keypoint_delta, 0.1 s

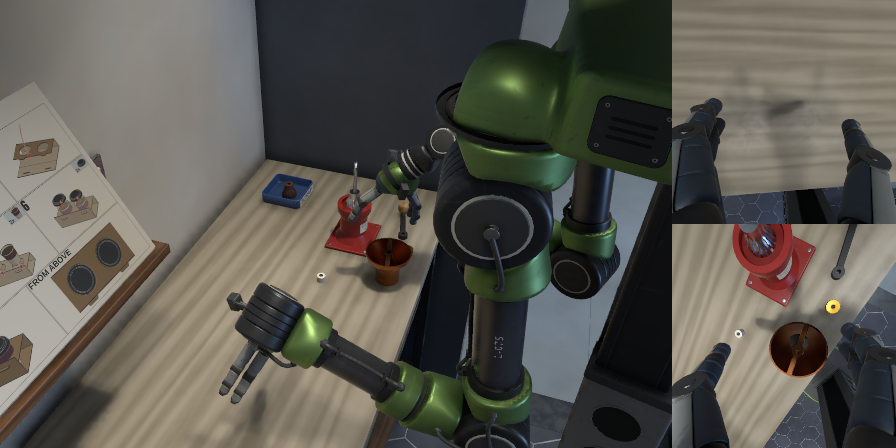R 111 819 1125, -20 96 20, 96 15 24, 122, tips 0 -70 145, 12 69 146, -12 69 146. L -128 826 718, -33 93 18, 46 -1 89, 126, tips 0 75 145, 12 -74 147, -12 -74 147. Base. Camera 976, 0 60 80, 100 -1 0

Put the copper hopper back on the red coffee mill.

R502529473521519486522484522t500500500i500500500m500499500 L500500500 B500500500
